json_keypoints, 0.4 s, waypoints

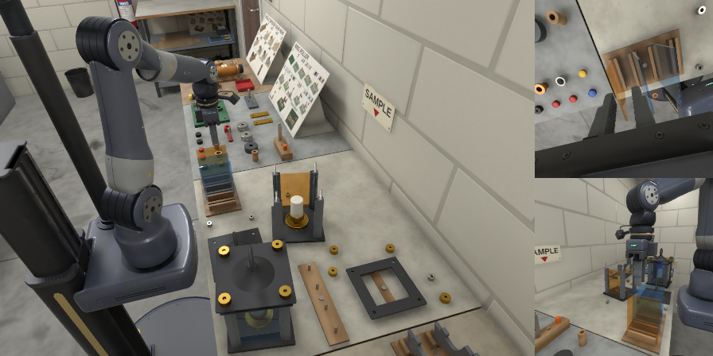R 293 301 1051, 1 -1 -100, -2 -100 1, 24. Base. Camera 257 -685 1652, 16 76 -63, 97 -24 -5
{"arm": {"points": [292.6, 301.4, 1170.9, 293.7, 322.6, 1050.8, 292.9, 278.9, 1051.0]}, "base": [0.0, 0.0, 0.000]}

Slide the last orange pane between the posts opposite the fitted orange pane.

{"arm": {"points": [275.2, 319.0, 1150.0, 275.3, 340.4, 1029.9, 275.7, 296.7, 1030.1]}, "base": [0.1, 0.0, 0.000]}
